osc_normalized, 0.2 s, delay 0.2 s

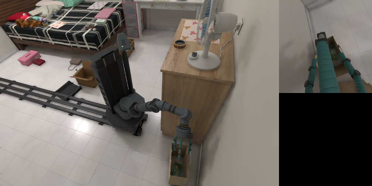R 753 -60 494, 35 -51 -79, -66 -73 17, 98. Base. Camera 910 -489 1632, -52 41 -75, 69 72 -9

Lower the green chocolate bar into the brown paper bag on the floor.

[-0.062, 0.007, 0.078, 0.000, 0.000, 0.000, -1.00, 0.000, 0.000, 0.000]
